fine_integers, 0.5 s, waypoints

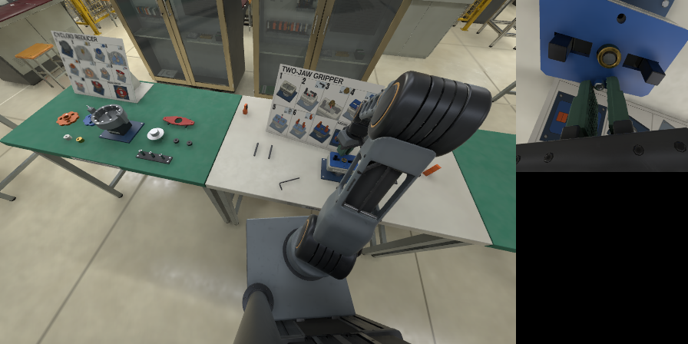R 425 -211 98, 1 -1 -100, -20 98 -1, 14. Base. Camera 7 163 661, 51 -3 -86, -5 -100 0
42456,-21093,9815,-3151,31148,-117,1405,0,0,0

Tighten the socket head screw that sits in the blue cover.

41401,-20122,9833,-19954,24246,-163,5,-2,-1,-3
